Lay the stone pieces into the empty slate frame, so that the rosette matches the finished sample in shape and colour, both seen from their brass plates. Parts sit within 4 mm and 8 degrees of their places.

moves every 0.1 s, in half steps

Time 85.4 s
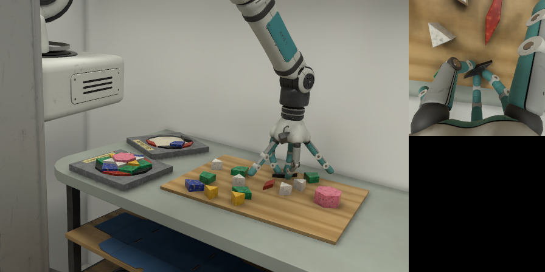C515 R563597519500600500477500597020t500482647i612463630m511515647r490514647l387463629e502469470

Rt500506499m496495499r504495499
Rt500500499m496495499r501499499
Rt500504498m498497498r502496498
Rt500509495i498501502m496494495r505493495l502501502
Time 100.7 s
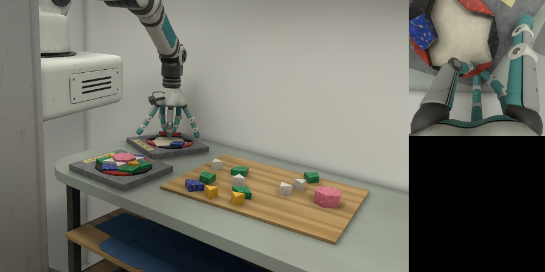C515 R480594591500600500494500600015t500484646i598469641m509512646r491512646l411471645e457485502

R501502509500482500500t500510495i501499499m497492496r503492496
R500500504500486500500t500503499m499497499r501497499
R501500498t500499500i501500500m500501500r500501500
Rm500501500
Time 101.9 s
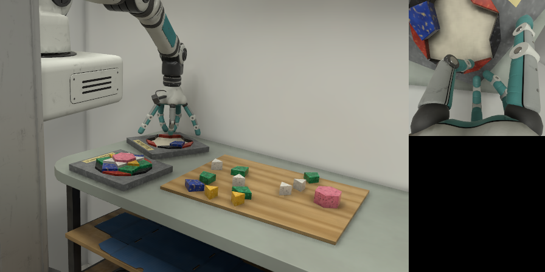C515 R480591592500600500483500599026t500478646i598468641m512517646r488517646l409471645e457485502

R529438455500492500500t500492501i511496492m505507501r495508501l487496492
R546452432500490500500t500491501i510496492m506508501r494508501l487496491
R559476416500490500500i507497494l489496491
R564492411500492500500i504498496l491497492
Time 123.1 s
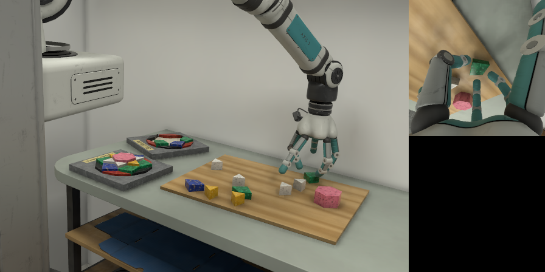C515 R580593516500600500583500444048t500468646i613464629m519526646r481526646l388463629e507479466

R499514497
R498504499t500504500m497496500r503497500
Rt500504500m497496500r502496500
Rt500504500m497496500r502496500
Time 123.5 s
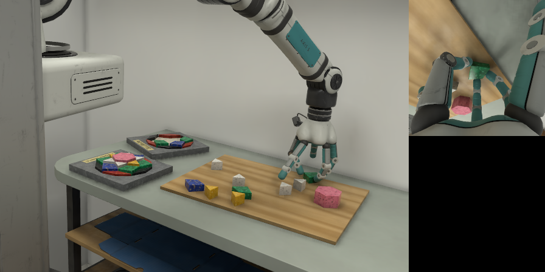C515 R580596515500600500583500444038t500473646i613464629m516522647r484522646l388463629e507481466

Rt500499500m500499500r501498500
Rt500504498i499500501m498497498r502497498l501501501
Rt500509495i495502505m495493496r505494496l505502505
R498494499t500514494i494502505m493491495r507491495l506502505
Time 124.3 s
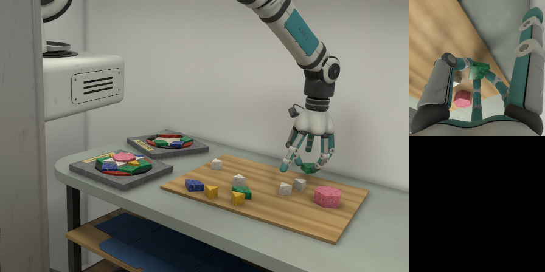C515 R576588517500600500587500450035t500475646i604467637m515521646r485521646l397466637e506474466

R424464539500484500500i494502504l506502504
R410484548500484500500i497501502l505502504
R405496550498484499500l507502504
R403496549500484500500i497501501l505502503
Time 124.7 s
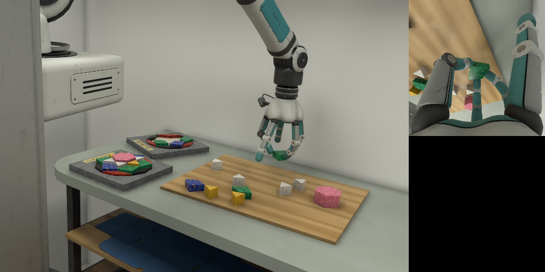C515 R557585528501600500592499461035t500474646i599468640m515521646r485521646l404469642e497462472

R403498549499484502500l501500500
R405498548499486502500i497501502l502500501
R405498548500486500500i495501503l502501501
R405498550502484501500
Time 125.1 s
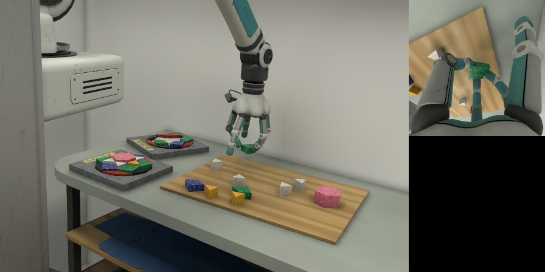C515 R536585539501600500596499472035t500474646i594469643m515521646r485521646l407470644e488457478

R405496550502484501500i497501501l502501501
R405498548500484500500
R405498548499484502500i499500500l502500501
R405498548499484502500i497501501
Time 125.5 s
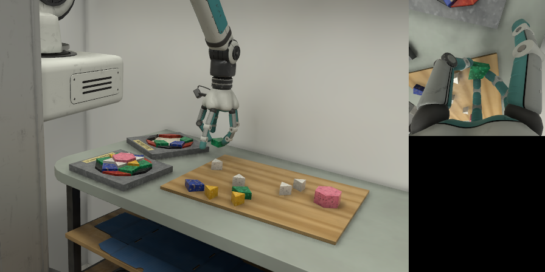C515 R515585550500600499599500484035t500474646i592470644m515521646r485521646l408470644e477454485

R405496548502484501500
R405496548502484501500
R407498549500486500500
R407500549500486500500
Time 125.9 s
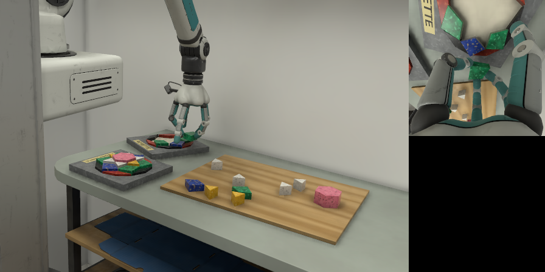C515 R495585561501600500600499495035t500474646i589471645m515521646r485521646l409470645e466454490

R407498549502484501500
R407498549501484503500
R410500546499484502500
R420504539500484500500
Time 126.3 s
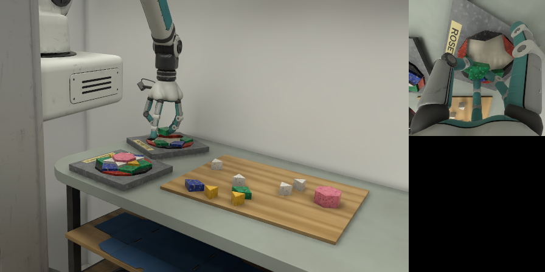C515 R474586572500600499600500508035t500474646i589471645m515521646r485521646l409470645e456457496

R444508527502486501500
R470514516502490501500
R490510504
R498502499
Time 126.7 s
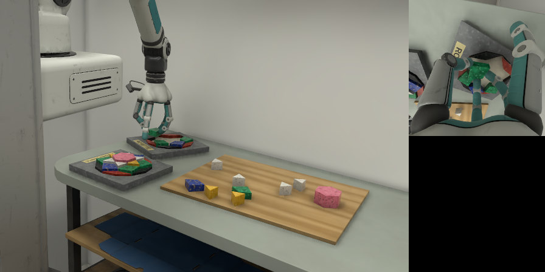C515 R468588576500600500599500514035t500474646i589471645m515521646r485521646l409470645e452461498

hold
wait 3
R503496497
R504496495
hold
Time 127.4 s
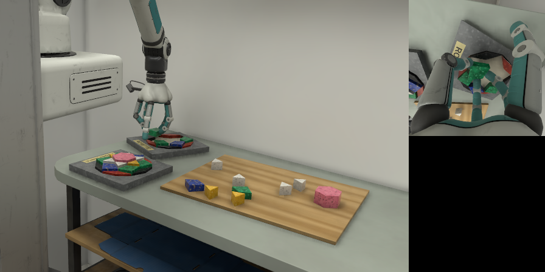C515 R468588576500600500599500514035t500474646i589471645m515521646r485521646l409470645e452461498

hold
hold
R503504497
R503512497
R501520496
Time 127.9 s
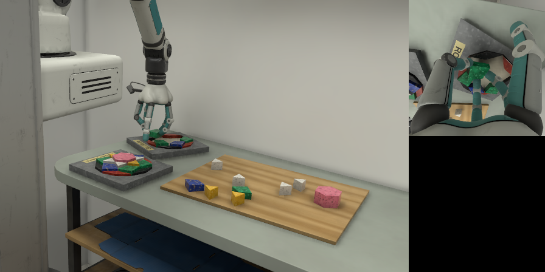C515 R469589575500600500599500514035t500474646i589471645m515521646r485521646l409470645e452462498

R501520498
R501516498
R499510497500502500500
R493504495500504500500
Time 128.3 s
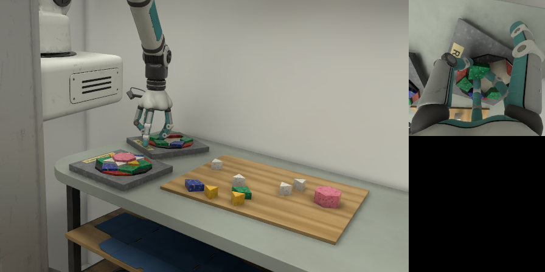C515 R469594575500600500599500513035t500474646i589471645m515521646r485521646l409470645e452465499

R488500493500506500500t500509496m495493496r505494497
Rt500503499m498497499r502498499
R497500497t500499500m500501500r499500500
Rr499500500
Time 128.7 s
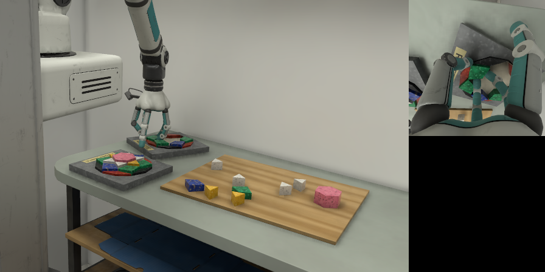C515 R467594575500600500599500510037t500474646i589471645m515521647r485522646l409470645e451464499

Rt500499500m501501500r499501500
Rt500499500
Rt500497500m502502500r498502500
Rt500497500m502503500r498503500
R501496496m502502500r499502500
R501482496502494501500i510497494m502502500r499502500l490497494
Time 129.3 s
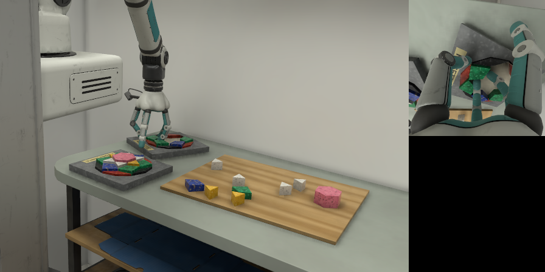C515 R467595575500600499599500510044t500470646i589471645m517524647r483524646l409470645e451464499

R502464494502488501500t500499500i516495491m501501500r499501500l484495490
R510446476500480500500t500499500l484495489
R519438452500474500500i511496492l489497492
R532454426500474500500i509497492l495499496
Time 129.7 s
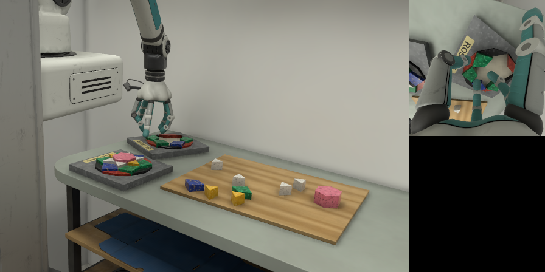C515 R469585570500600500597500525047t500469646i605466636m519526647r482526646l394465635e452454495

R538478405500474500500i508497494l493498493
R541492398498472499500l496499497
R542496396498472499500i503499498l496499496
R542498396498472499500l496499496
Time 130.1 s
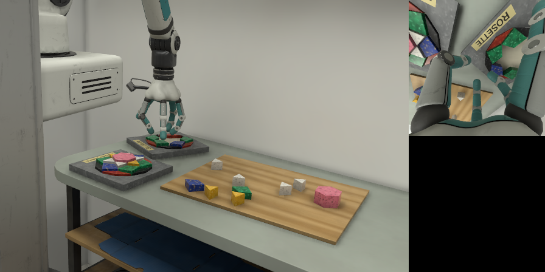C515 R476582552500600500591499542047t500469646i612464630m519526647r482526647l390465632e457441486

R542500396500474500500l497499497
R542500396499474502500
R542498396497472501500
R541498398498472499500
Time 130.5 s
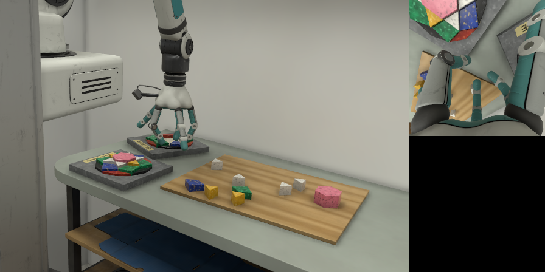C515 R486582526500600500579500562047t500469646i613463629m519526647r482526647l387464629e463433477

R541498398500474500500
R542498396500474500500
R542498396498472499500
R539500402498472499500
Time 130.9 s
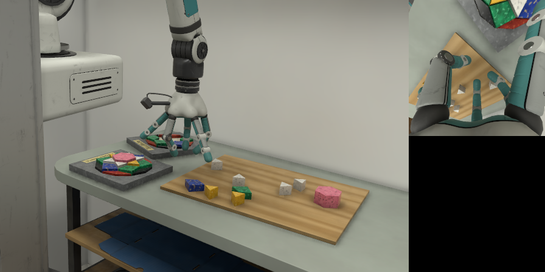C515 R495582504500600500564500577047t500469646i613463629m519526647r482526647l387464629e470427467

R534502410498472499500
R526504431498476499500
R519506454501482498500
R510504476501490498500
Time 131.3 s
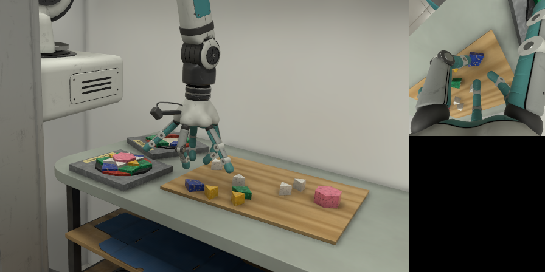C515 R501583489500600501550500587047t500469646i613463629m519526647r482526647l387464629e475426460

R502500490
R499498497
hold
hold
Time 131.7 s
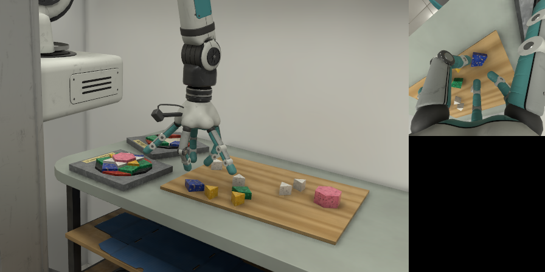C515 R502583488500600500548499588047t500469646i613463629m519526647r482526647l387464629e475426460

hold
hold
R498500499
hold
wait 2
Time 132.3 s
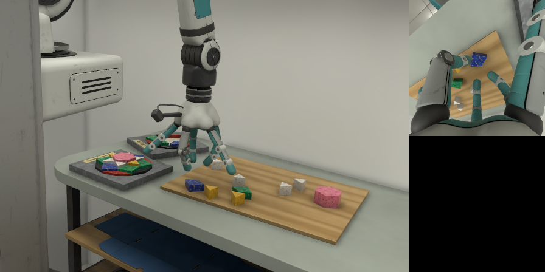C515 R502583488500600500548500588047t500469646i613463629m519526647r482526647l387464629e475426460

R499522497
R498544499
R500552500
R501546498t500501500m499498500r501499500
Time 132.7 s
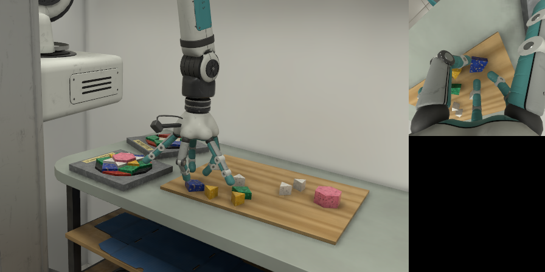C515 R501590488500600500548500587047t500469646i613463629m519526647r482526647l387464629e479432464

R501530498500502500500t500504500m497496500r503496500
R499514497m497496500
R499504497500500500500t500504500m497496500r503496500
Rt500504500m497496500r503496500
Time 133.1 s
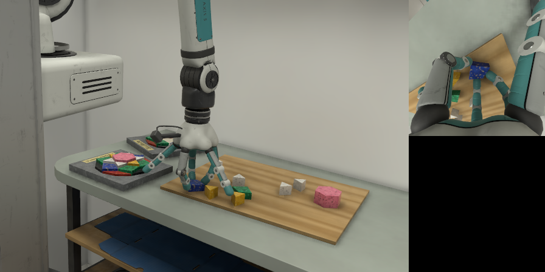C515 R501596488500600500549500587039t500472646i613463629m516522647r484522647l387464629e481435467

R501500498t500499500m497495500r503496500
Rt500503499m498497499r502498499l501500501
Rt500508496i497501502m495494496r504495496l505501505
Rt500514494i494502505m493492494r506492495l506502505
R499498497i494502505m493491494r506491495l506502505
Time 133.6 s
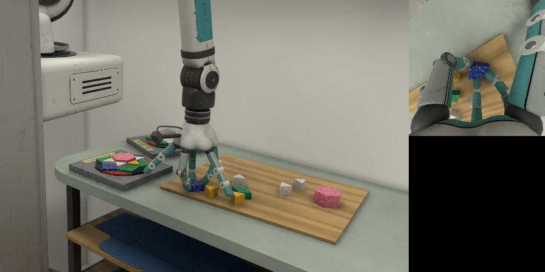C515 R502596488500600500549500587035t500473646i611464631m515520647r485521646l389464631e481436467

R499488497t500513494i494502505l506502505
R498478499i494502505l506502505
R498466499500508500500i494502505l506502505
R499458504500520500500i494502504l506502504
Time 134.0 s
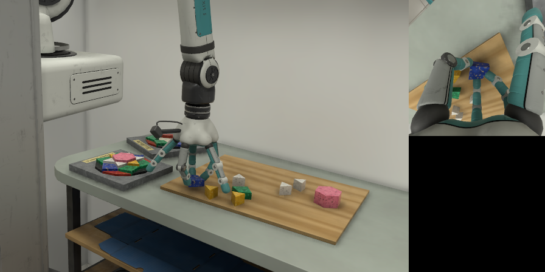C515 R501592488500600500551500586035t500474646i603466637m514520646r485520646l397467638e479432465

R493458523500528500500i494502504l506502504
R486466546500534500500
R483478564500536500500i495502503m494490495l505502503
R481490568500538500500
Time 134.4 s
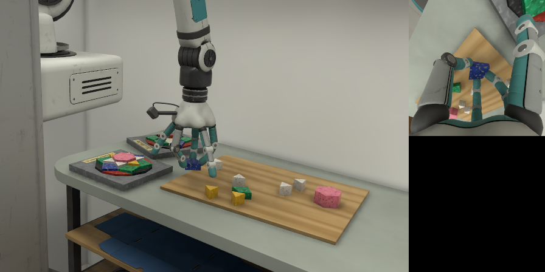C515 R499585498500600500570500571035t500474646i597468641m514520646r485520646l403469642e473429466

R480498567500538500500
R479498569502536501500i496501502l503501501
R481498570502536501500
R481498568502538501500l503501501
